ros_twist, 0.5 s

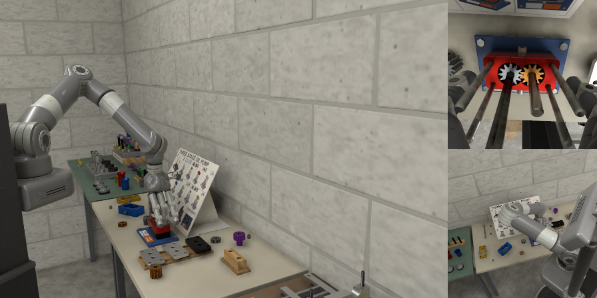R 438 -192 88, 0 0 -100, -57 -82 -1, 125, tips 0 -75 176, 30 122 160, 0 73 179, -30 121 160. Base. Camera -707 -1123 645, 86 47 -21, 48 -88 -3

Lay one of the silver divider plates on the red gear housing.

twist: {linear: {x: 0.000, y: 0.000, z: 0.060}, angular: {x: 0.00, y: 0.00, z: 0.00}}
gripper: {position: 0.125}
thumb: {thumb_x: 0.000, thumb_y: 0.000, thumb_z: 0.000}
index: {index_x: 0.000, index_y: 0.005, index_z: -0.004}
middle: {middle_x: 0.000, middle_y: 0.000, middle_z: 0.000}
ring: {ring_x: 0.000, ring_y: 0.003, ring_z: -0.004}
cmd_vel: {linear: {x: 0.000, y: 0.000}, angular: {z: 0.000}}
